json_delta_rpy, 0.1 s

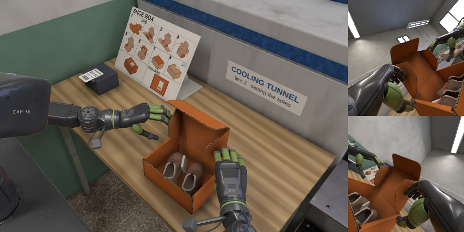R 471 -94 143, 55 54 -64, 46 44 77, 59, tips 15 9 125, 21 83 125, 4 84 125, -12 85 121, -28 87 110. L 467 125 141, 57 -53 -63, -47 42 -78, 59, tips 15 -9 124, 20 -82 125, 4 -84 125, -13 -85 122, -28 -87 110. Base. Camera 49 -343 770, 53 52 -67, 70 -71 0

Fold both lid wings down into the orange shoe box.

{"right": {"position": {"x": -0.7, "y": 0.2, "z": 0.1}}, "left": {"position": {"x": -0.4, "y": -0.2, "z": 0.2}, "grip": 0.63}}
